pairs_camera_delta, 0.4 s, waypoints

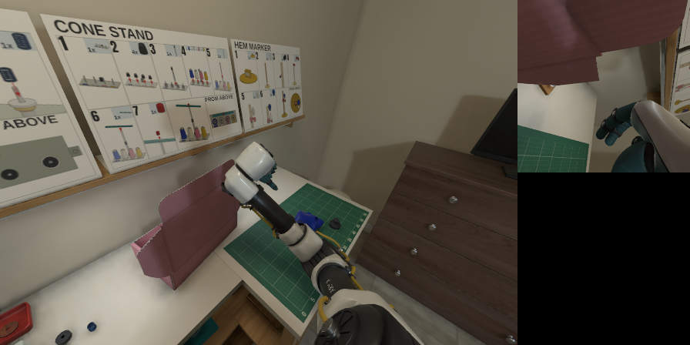R 42 32 665, 50 56 66, -36 -56 74, 44, tips 15 18 125, 24 76 125, 7 76 126, -10 40 66, -21 39 59. Base. Head -48 28. Camera 601, 6 -85 -52

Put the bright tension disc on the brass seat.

position x=+3 y=-53 z=+37 rotation rx=-12.0 ry=-8.5 rz=-3.0 grip=-1 thumb thumb_x=+0 thumb_y=+0 thumb_z=+0 index index_x=+0 index_y=+0 index_z=+0 middle middle_x=+0 middle_y=+0 middle_z=+0 ring ring_x=+0 ring_y=+0 ring_z=+0 little little_x=+0 little_y=+0 little_z=+0 | base forward=+0 left=-1 turn_left=+0.0 | head pan=+0.2 tilt=+0.0
